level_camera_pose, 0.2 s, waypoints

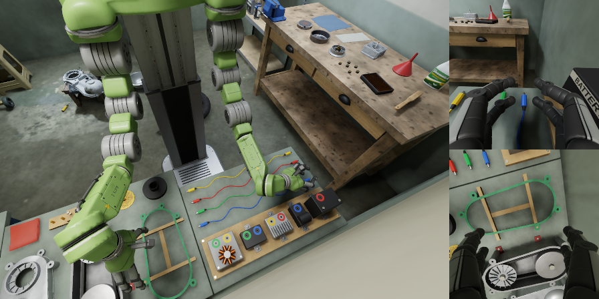R -235 670 63, 7 100 -5, 17 -6 -98, 126, tips 18 -74 147, 18 74 147, -18 74 147, -18 -74 147. L 379 764 384, 84 40 36, 40 0 -92, 30, tips 18 23 147, 18 -23 146, -18 -23 146, -18 23 146. Base. Camera 830, 2 83 56, 100 -3 0
R441667266507600495517494402126t500500500i500500500m500500500r500500500 L595691346584540536540500408030t500500500i500500500m500500500r500500500 B500500500

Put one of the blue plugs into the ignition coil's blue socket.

R441668266507600495519494402126 L595694346584541536540500408020t500495500i500505500m500505500r500495500
